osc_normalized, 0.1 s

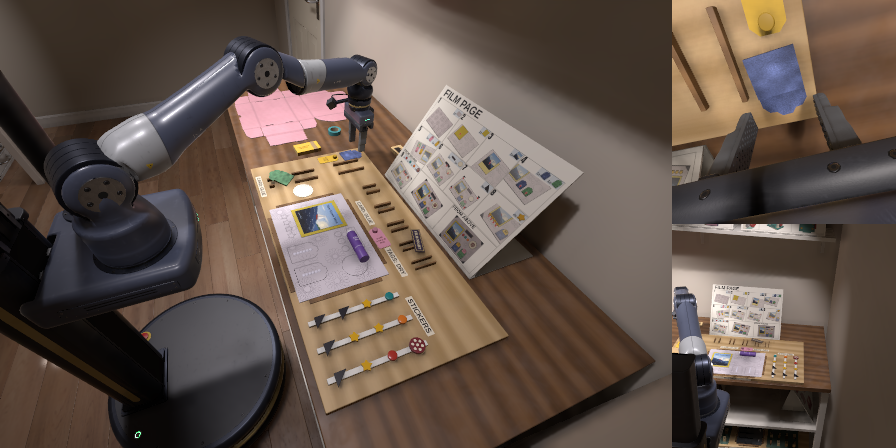R 686 260 59, 0 0 -100, -7 100 -1, 56. Base. Camera 307 -550 594, 25 65 -72, 94 -35 1

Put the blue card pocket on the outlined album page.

[-0.001, -0.001, -0.051, 0.012, 0.004, 0.005, -0.03, 0.000, 0.000, 0.000]
